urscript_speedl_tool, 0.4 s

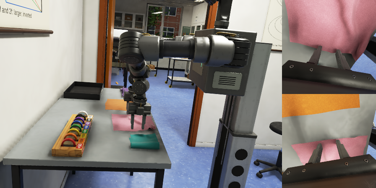R -15 441 1282, 0 100 0, 99 0 17, 43. L 21 441 1067, 0 100 0, 99 0 17, 44. Base. Camera 464, 2 25 97, 100 -9 0

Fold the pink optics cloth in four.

speedl(in_tool([-0.002, 0.000, 0.012, 0.00, 0.00, 0.00]), a=5) # right
rq_move(155) # right
speedl(in_tool([0.001, 0.000, 0.011, 0.00, 0.00, 0.00]), a=5) # left
rq_move(154) # left
set_base([0.000, 0.000, 0.000])
